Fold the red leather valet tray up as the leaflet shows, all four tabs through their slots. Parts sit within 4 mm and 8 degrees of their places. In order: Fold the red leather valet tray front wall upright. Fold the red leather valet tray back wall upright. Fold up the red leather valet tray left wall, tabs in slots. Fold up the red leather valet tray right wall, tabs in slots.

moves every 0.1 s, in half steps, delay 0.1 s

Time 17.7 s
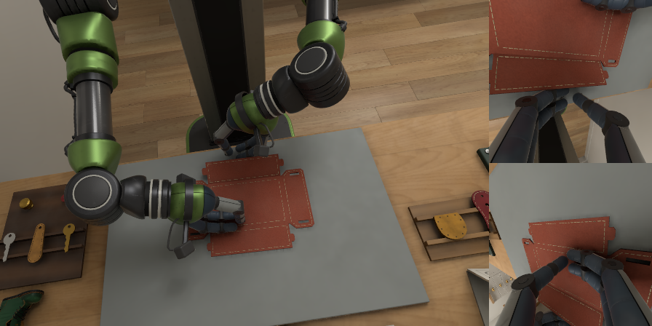C560 R482639298554584504416554492000t500488645i512504643m488503643e424573374 L483636334463593496408463492005t500512645i512490647m488489647e530577421

Ri500513505m500514505 L502488481
Ri500515506m500516506 L503480477i500498500
Ri500517506m500517506 L504476470
Ri500518507m500519506 L505474461i500497500
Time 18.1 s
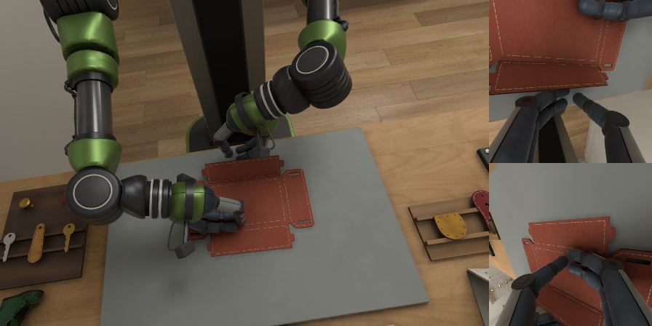C560 R482639298554584504416554492000t500488645i512504643m488503643e424573374 L483633331463593496408463492005t500512645i512490646m488489647e530577419

Ri500520507m500521507 L504476452
Ri500521507m500522507 L505480448
Ri500522507m500523507 L505486445
Ri500523508m500524507 L506500444
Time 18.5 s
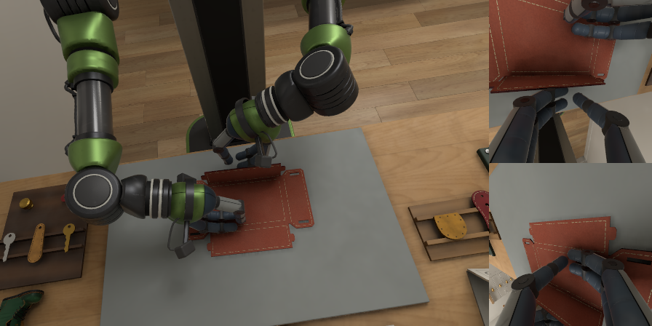C560 R482639298554584504416554492000t500488645i512505644m488505644e424573374 L484630324463593497408463492007t500512645i512487646m488489647e529577412

Ri500524508m500526507 L508516445
Ri500525508m500527507 L506532451
Ri500526508m500527507 L505544458i500500501
Ri500527508m500528508 L502542471i500500501
